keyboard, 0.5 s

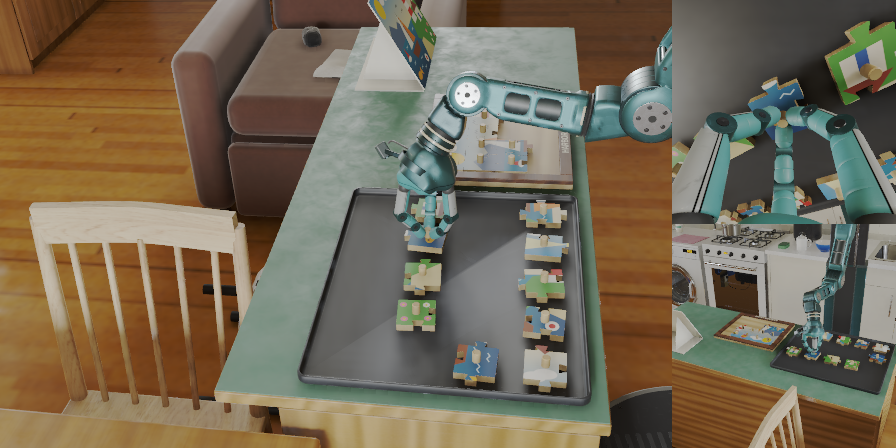R 91 841 1177, 0 100 0, 95 0 32, 7, tips 0 -13 151, 10 6 151, -10 6 151. Base. Camera 879, -4 57 82, 100 7 0

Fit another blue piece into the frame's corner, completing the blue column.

> d37 r35 w50 i1 l1 x7
